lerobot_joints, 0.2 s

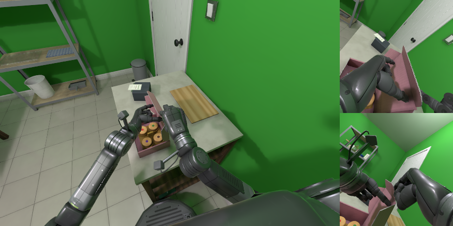R joints -2 23 -39 135 127 44 -122, 411 -79 248, 86 14 -49, 49 8 87, 0, tips 21 44 80, 17 50 125, 6 44 74, -10 40 66, -22 38 60. L joints 18 14 -39 109 12 -38 101, 477 -66 190, 24 -95 -22, -95 -27 15, 73, tips 16 14 123, 15 -106 123, 6 -44 74, -10 -40 66, -22 -39 60. Torso joints 378. Base. Head -15 49. Camera 65 -20 648, 64 -17 -75, -25 -97 0
{"right_j1.pos": -2.1, "right_j2.pos": 22.9, "right_j3.pos": -39.0, "right_j4.pos": 134.9, "right_j5.pos": 127.1, "right_j6.pos": 43.5, "right_j7.pos": -121.9, "right_grip.pos": 0, "right_thumb_x.pos": 20.9, "right_thumb_y.pos": 43.7, "right_thumb_z.pos": 80.3, "right_index_x.pos": 16.7, "right_index_y.pos": 50.3, "right_index_z.pos": 125.3, "right_middle_x.pos": 6.3, "right_middle_y.pos": 43.7, "right_middle_z.pos": 74.3, "right_ring_x.pos": -10.1, "right_ring_y.pos": 40.1, "right_ring_z.pos": 66.2, "right_little_x.pos": -21.9, "right_little_y.pos": 38.3, "right_little_z.pos": 59.9, "left_j1.pos": 17.5, "left_j2.pos": 14.2, "left_j3.pos": -39.3, "left_j4.pos": 108.5, "left_j5.pos": 11.6, "left_j6.pos": -38.1, "left_j7.pos": 100.5, "left_grip.pos": 76, "left_thumb_x.pos": 16.2, "left_thumb_y.pos": 13.6, "left_thumb_z.pos": 122.6, "left_index_x.pos": 15.3, "left_index_y.pos": -105.5, "left_index_z.pos": 123.4, "left_middle_x.pos": 6.3, "left_middle_y.pos": -43.9, "left_middle_z.pos": 74.3, "left_ring_x.pos": -10.2, "left_ring_y.pos": -40.4, "left_ring_z.pos": 65.8, "left_little_x.pos": -21.5, "left_little_y.pos": -38.7, "left_little_z.pos": 59.6, "t1.pos": 378.3, "forward.pos": 0.0, "left.pos": 0.0, "turn_left.pos": 0.0, "pan.pos": -14.6, "tilt.pos": 48.6}

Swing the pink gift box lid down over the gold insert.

{"right_j1.pos": -4.0, "right_j2.pos": 20.3, "right_j3.pos": -40.3, "right_j4.pos": 131.5, "right_j5.pos": 121.6, "right_j6.pos": 41.2, "right_j7.pos": -119.0, "right_grip.pos": 0, "right_thumb_x.pos": 20.9, "right_thumb_y.pos": 43.8, "right_thumb_z.pos": 79.9, "right_index_x.pos": 17.3, "right_index_y.pos": 47.8, "right_index_z.pos": 124.2, "right_middle_x.pos": 6.0, "right_middle_y.pos": 43.5, "right_middle_z.pos": 74.1, "right_ring_x.pos": -10.2, "right_ring_y.pos": 39.9, "right_ring_z.pos": 66.3, "right_little_x.pos": -21.6, "right_little_y.pos": 38.0, "right_little_z.pos": 60.4, "left_j1.pos": 16.2, "left_j2.pos": 15.2, "left_j3.pos": -39.3, "left_j4.pos": 107.7, "left_j5.pos": 11.1, "left_j6.pos": -35.6, "left_j7.pos": 100.9, "left_grip.pos": 74, "left_thumb_x.pos": 14.3, "left_thumb_y.pos": 11.5, "left_thumb_z.pos": 122.6, "left_index_x.pos": 15.3, "left_index_y.pos": -105.4, "left_index_z.pos": 123.5, "left_middle_x.pos": 6.0, "left_middle_y.pos": -44.0, "left_middle_z.pos": 74.2, "left_ring_x.pos": -10.2, "left_ring_y.pos": -40.4, "left_ring_z.pos": 65.2, "left_little_x.pos": -21.3, "left_little_y.pos": -38.7, "left_little_z.pos": 59.6, "t1.pos": 378.5, "forward.pos": 0.1, "left.pos": -0.1, "turn_left.pos": 0.0, "pan.pos": -14.5, "tilt.pos": 48.6}
